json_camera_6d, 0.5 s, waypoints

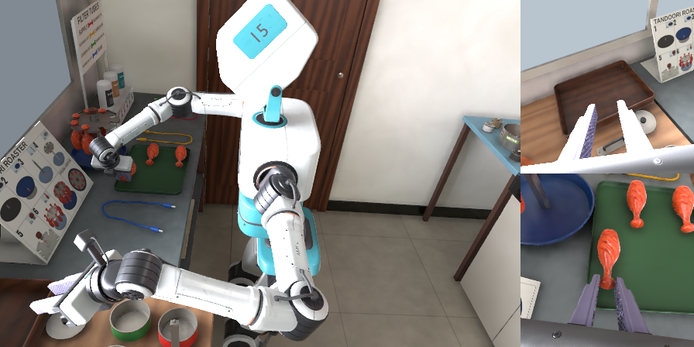R -515 13 1497, -5 35 94, 99 11 1, 25. L -404 236 754, -82 29 49, 29 -53 80, 35. Base. Camera 1793, 10 -81 -58
{"right": {"position": [-0.515, 0.013, 1.497], "rotation": [0.099, -0.930, 0.354, 0.994, 0.110, 0.013], "gripper": 0.025}, "left": {"position": [-0.404, 0.236, 0.754], "rotation": [-0.493, -0.797, -0.349, 0.289, -0.529, 0.798], "gripper": 0.035}, "base": [0.000, 0.000, 0.000]}

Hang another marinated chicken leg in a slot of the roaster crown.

{"right": {"position": [-0.508, -0.036, 1.484], "rotation": [0.058, -0.598, 0.800, 0.994, 0.112, 0.011], "gripper": 0.022}, "left": {"position": [-0.403, 0.236, 0.754], "rotation": [-0.494, -0.796, -0.349, 0.288, -0.529, 0.798], "gripper": 0.035}, "base": [0.000, 0.000, 0.001]}
